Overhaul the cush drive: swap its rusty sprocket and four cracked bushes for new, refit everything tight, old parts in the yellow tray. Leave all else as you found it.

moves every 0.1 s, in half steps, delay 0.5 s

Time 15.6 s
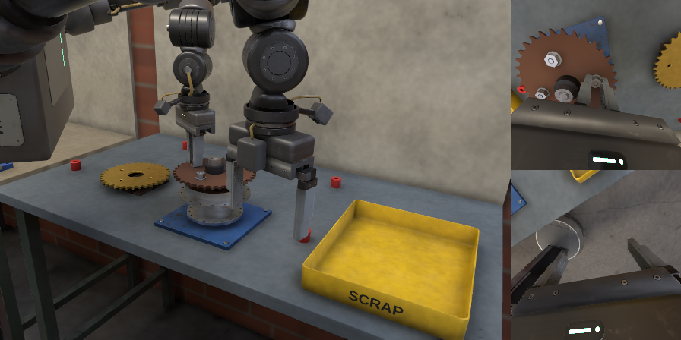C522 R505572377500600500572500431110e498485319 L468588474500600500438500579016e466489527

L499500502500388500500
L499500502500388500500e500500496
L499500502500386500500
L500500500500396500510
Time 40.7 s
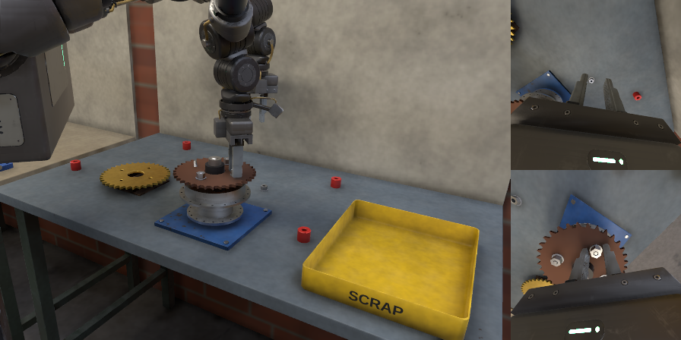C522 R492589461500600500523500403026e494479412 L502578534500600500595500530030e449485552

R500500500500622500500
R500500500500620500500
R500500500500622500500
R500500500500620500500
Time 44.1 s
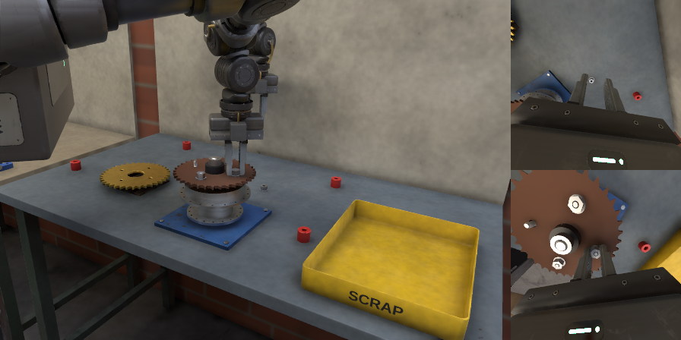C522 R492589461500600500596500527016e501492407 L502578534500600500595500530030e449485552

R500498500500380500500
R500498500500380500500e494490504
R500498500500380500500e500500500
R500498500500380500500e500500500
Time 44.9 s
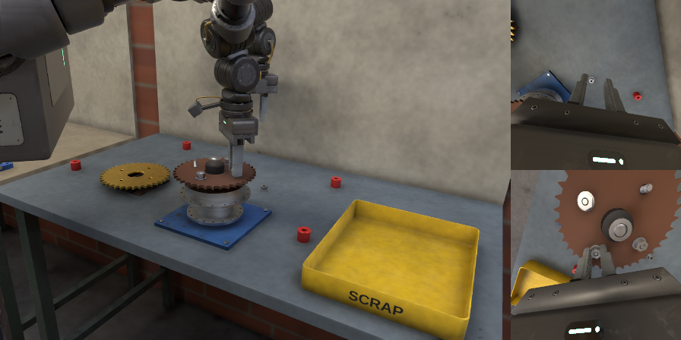C522 R492589461500600500457500590016e496482411 L502578534500600500595500530030e449485552

R500498500500380500500e499500502
R500498500500378500500e501500498
R500498500500378500500
R498498499500380500500e501500498
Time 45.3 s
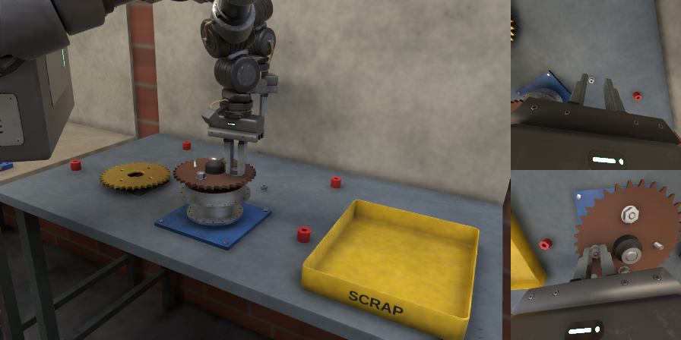C522 R492588461500600500404500526016e496482411 L503578534500600500595500530030e449485552

R498498499500380500500
R498500499500378500500
R500498500500388500510
R500498500500428500500
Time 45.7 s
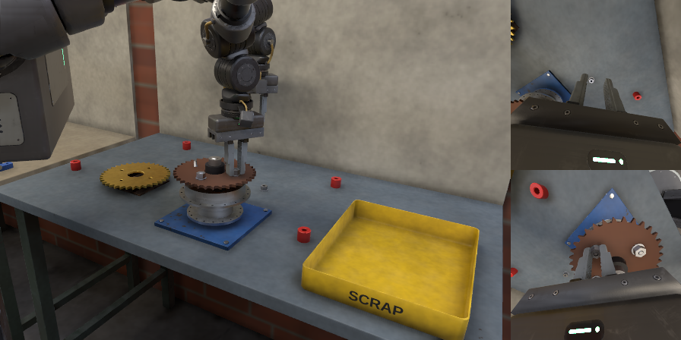C522 R492588461500600500418500443016e496482411 L503578534500600500595500530030e449485552

hold
hold
R498502499500508500500
R498500499500548500500
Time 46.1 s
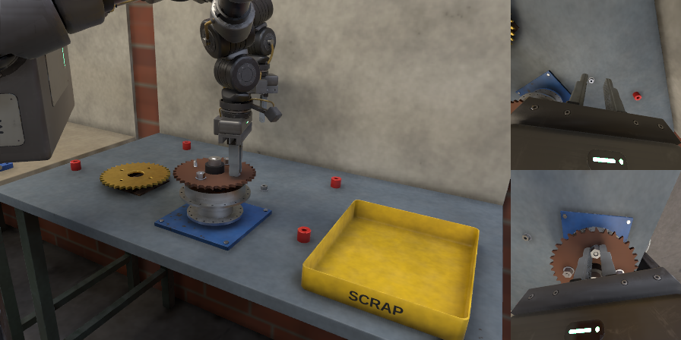C522 R492588461500600500490500400016e495480411 L503578534499600500595500530030e449485552

R498500499500592500500
R500500500500616500500
R502500501500620500500
R502500501500620500500
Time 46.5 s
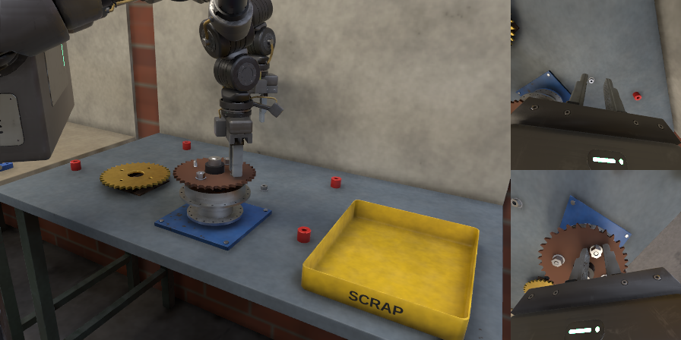C522 R492588461500600500522500402026e494478412 L502578534500600500595500530030e449485552

R500500500500620500500
R498500499500622500500
R498500499500620500500
R500500500500620500500
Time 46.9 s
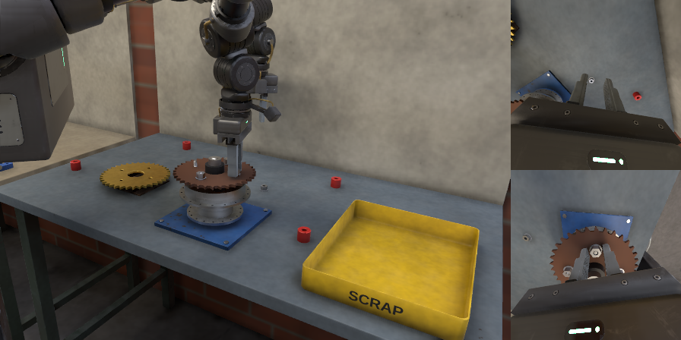C522 R491588461500600500468500405026e496482410 L502578534500600500595500530030e449485552

R500500500500620500500e510524493
R500500500500620500500
R500500500498620499500
R500500500498622499500e499504502
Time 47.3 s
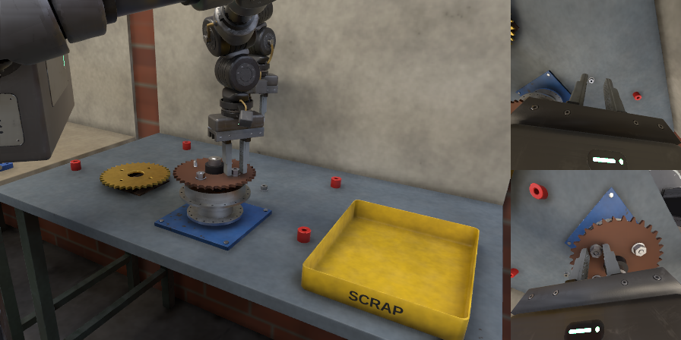C522 R492588461500600500407500464026e500488408 L502578534500600500595500530030e449485552

R500500500501622498500
R498498499501620498500e497490503
R498500499500620500500
R500500500500620500500e499496502
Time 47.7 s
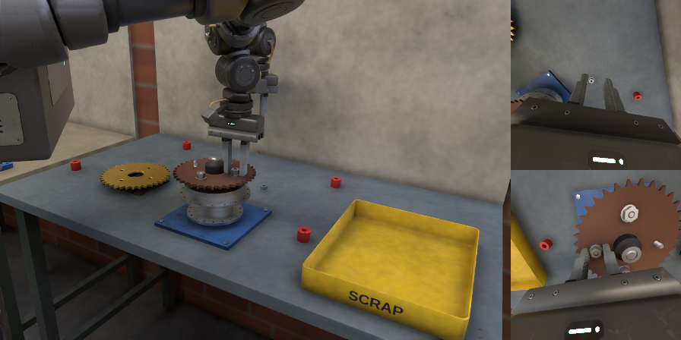C522 R492588461500600500412499548026e502494406 L503578534500600500595500530030e449485552

R500500500500620500500e500500500
R501500498500620500500e497492503
R498500499500620500500
R500498500500620500500e500498500
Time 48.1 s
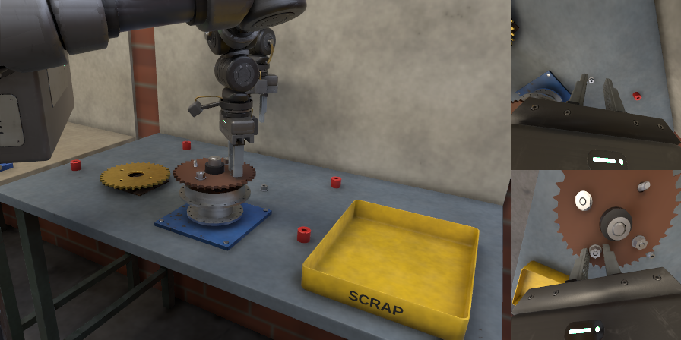C522 R492588461500600500480500598026e502495406 L502578534500600500595500530030e449485552

R500500500502622501500e501498498
R500500500500620500500e501498498
R498500499500612500474e500500500
R500500500500572500500
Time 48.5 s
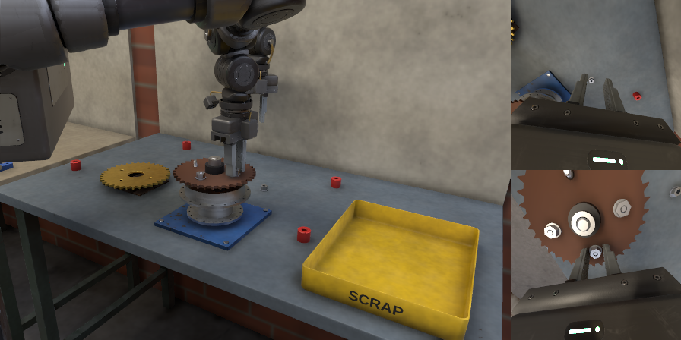C522 R492588461500600500563500578026e502495406 L503578534500600500595500530030e449485552

R500500500500528500500
hold
hold
hold
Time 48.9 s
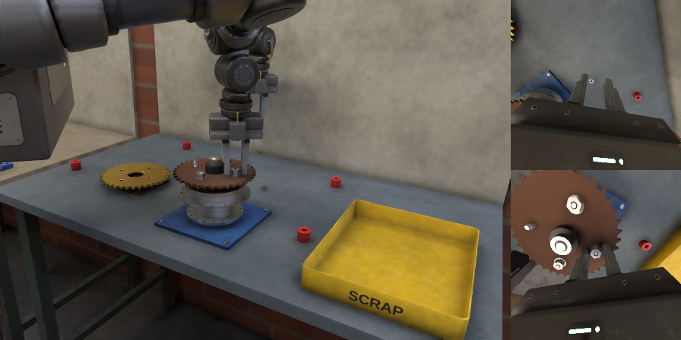C522 R492588461500600500600500503026e502495406 L502578534500600500595500530030e449485552

R500500500500452500500
R500500500500402500500e490474507
R500500500500380500500
R500500500500380500500
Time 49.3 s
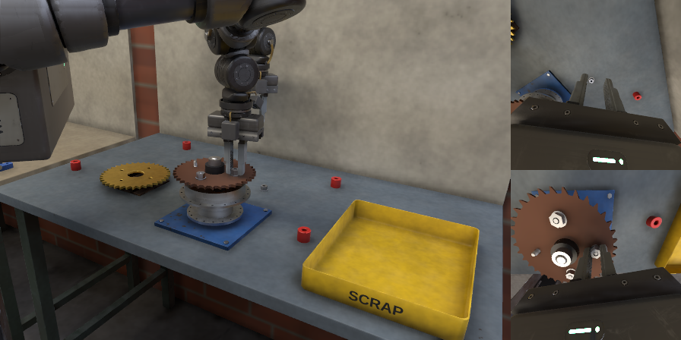C522 R492588461500600500595500470016e502495406 L503578534500600500595500530030e449485552

R500500500500380500500
R500500500500380500500e487470510
R500500500500378500500
R500500500500378500500
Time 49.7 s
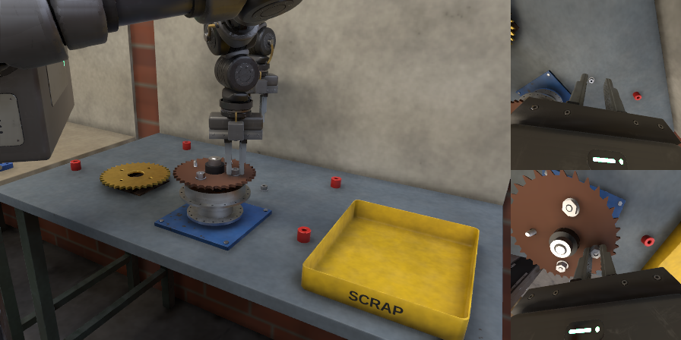C522 R492588461500600500599500514016e502493407 L502578534500600500595500530030e449485552

R500500500500380500500e482470512
R500500500500380500500e488480508
R500500500500380500500e494490504
R500500500500380500500e503502499
